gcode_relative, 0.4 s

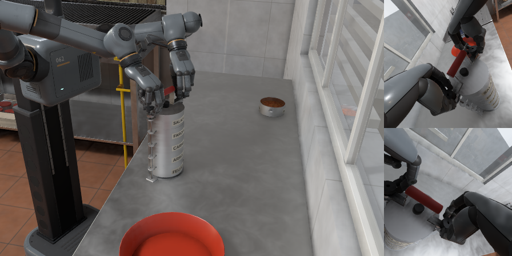R 572 -111 269, 0 1 -100, 99 -12 0, 23, tips 16 25 124, 25 65 125, 6 65 125, -13 41 58. L 577 37 271, 0 1 -100, -83 56 0, 23, tips 17 -27 124, 25 -65 125, 6 -66 125, -13 -42 58. Base. Camera 1217 -935 764, -45 75 -47, 85 53 3

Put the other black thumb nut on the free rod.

T1 G91 G1 X0.0 Y-0.8 Z0.6 A-0.1 B0.3 C-25.8 S4.9
T1 M100 (thumb) 1.6 15.9 -4.9
T1 M100 (index) -1.1 -6.9 -1.5
T1 M100 (middle) 0.0 -7.3 -3.5
T1 M100 (ring) 0.4 0.3 -5.6
T2 G91 G1 X-0.2 Y0.1 Z-0.6 A-0.3 B-0.1 C-4.4 S5.1
T2 M100 (thumb) 1.6 -12.5 -3.8
T2 M100 (index) -0.8 6.2 -2.1
T2 M100 (middle) 0.0 6.4 -2.8
T2 M100 (ring) 0.3 0.1 -5.6
